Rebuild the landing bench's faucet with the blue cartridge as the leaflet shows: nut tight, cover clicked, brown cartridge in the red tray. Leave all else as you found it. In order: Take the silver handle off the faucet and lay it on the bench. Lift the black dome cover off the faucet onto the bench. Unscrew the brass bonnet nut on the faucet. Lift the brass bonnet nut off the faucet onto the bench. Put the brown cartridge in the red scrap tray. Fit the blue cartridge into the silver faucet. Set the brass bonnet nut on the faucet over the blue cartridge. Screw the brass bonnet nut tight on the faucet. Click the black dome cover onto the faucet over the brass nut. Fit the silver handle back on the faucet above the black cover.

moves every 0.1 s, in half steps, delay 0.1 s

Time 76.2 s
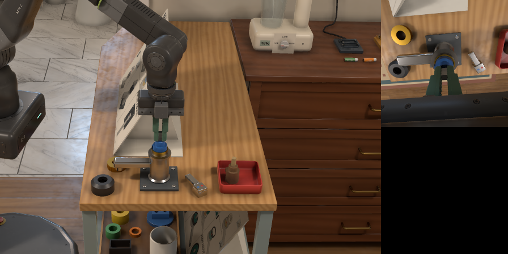C533 R489729582500600500600500505009e425618621

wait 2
R499504498
hold
R499504498500500500521
hold
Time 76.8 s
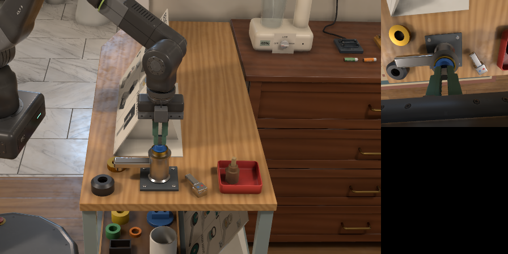C533 R488731582500600500600500505009e426619621

hold
hold
R499496498
R498474497
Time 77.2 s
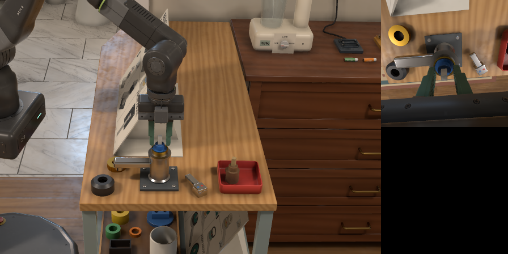C533 R489731582500600500600500505030e426619621

R496452498
R485450504500498500500
R469466512500496500540
R446492522500496500540
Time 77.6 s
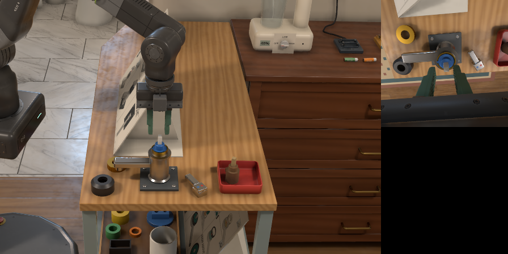C533 R486722584500600499600500506030e420614623

R428516529500496500540
R422538531500494500540
R424554530500492500537
R433568528501492502500
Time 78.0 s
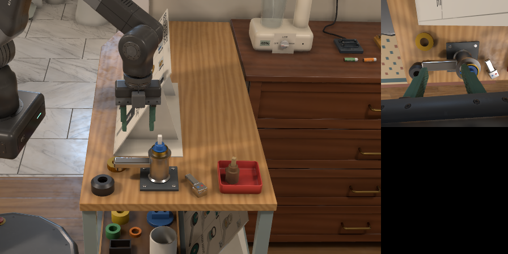C533 R470728590500600499599500511070e412610627

R442576523503494500500
R455584518502494499500
R467584511500494500500
R481570505
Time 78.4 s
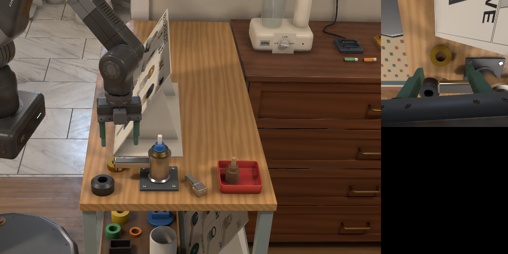C533 R461745595500600500599500515073e418613625

R491550502500496500500
R497526500
hold
hold
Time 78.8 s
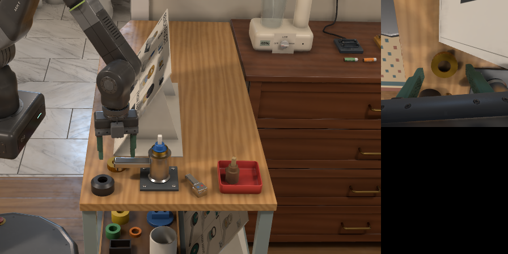C533 R460752595500600500599500517073e422616623

hold
R498518497
R498534497
R498540497
R498534497
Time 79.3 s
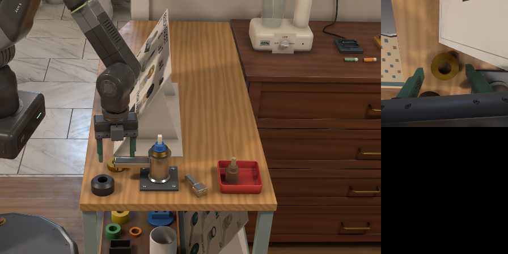C533 R460755595500600500599500517073e424617622

R499520498
R499508498
hold
R496500498500500500460
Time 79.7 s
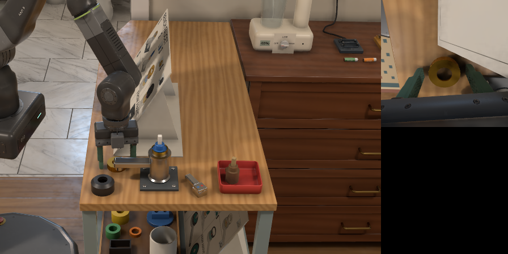C533 R460760595500600500599500517073e428620621

R498500497500500500460
R499502498500500500460
R499502498500500500460
R499502498500500500460
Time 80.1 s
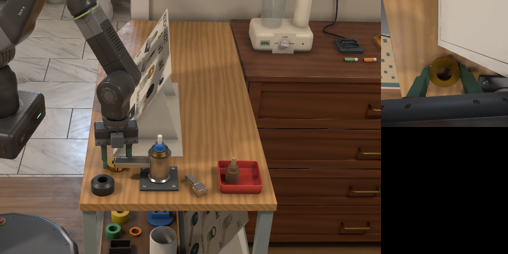C533 R460760595500600500599500517051e428620621

R498502497500500500490
R498502497500500500490
R499502498500500500490
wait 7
R498504497
hold
hold
R498482497500496500500
R499458496500490500500
R502430496500480500500
